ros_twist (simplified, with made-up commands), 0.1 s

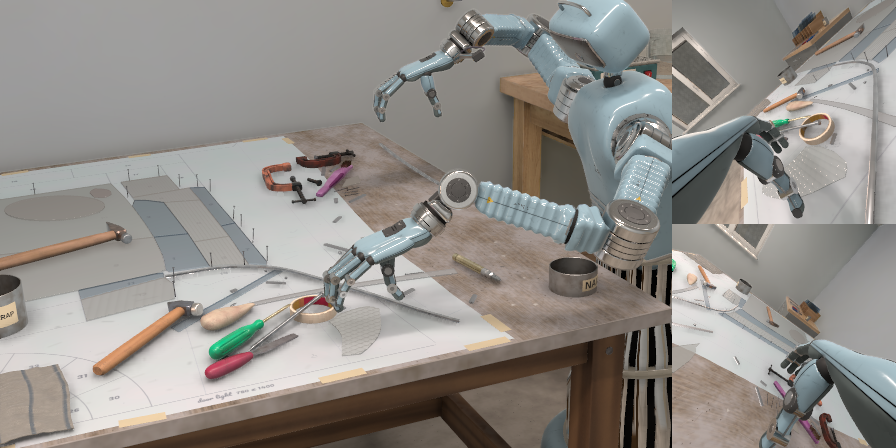R 500 -270 213, 0 0 -100, 100 0 0, 108, tips 16 23 126, 25 155 127, 7 155 127, -11 156 122, -28 156 103. L 691 403 59, -1 0 -100, -100 -7 1, 93, tips 16 -35 127, 25 -144 128, 6 -144 127, -11 -145 122, -28 -147 106. Camera 864 1935 762, -8 -94 -34, -99 10 -5

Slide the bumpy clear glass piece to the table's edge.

right_twist: {linear: {x: -0.007, y: 0.001, z: -0.004}, angular: {x: 0.00, y: 0.00, z: 0.00}}
right_gripper: {position: 0.108}
right_thumb: {thumb_x: 0.000, thumb_y: 0.000, thumb_z: 0.000}
right_index: {index_x: 0.000, index_y: 0.000, index_z: 0.000}
right_middle: {middle_x: 0.000, middle_y: 0.000, middle_z: 0.000}
right_ring: {ring_x: 0.000, ring_y: 0.000, ring_z: 0.000}
right_little: {little_x: 0.000, little_y: 0.000, little_z: 0.000}
left_twist: {linear: {x: 0.000, y: -0.001, z: 0.000}, angular: {x: 0.00, y: 0.00, z: 0.00}}
left_gripper: {position: 0.093}
left_thumb: {thumb_x: 0.000, thumb_y: 0.000, thumb_z: 0.000}
left_index: {index_x: 0.000, index_y: 0.000, index_z: 0.000}
left_middle: {middle_x: 0.000, middle_y: 0.000, middle_z: 0.000}
left_ring: {ring_x: 0.000, ring_y: 0.000, ring_z: 0.000}
left_little: {little_x: 0.000, little_y: 0.000, little_z: 0.000}
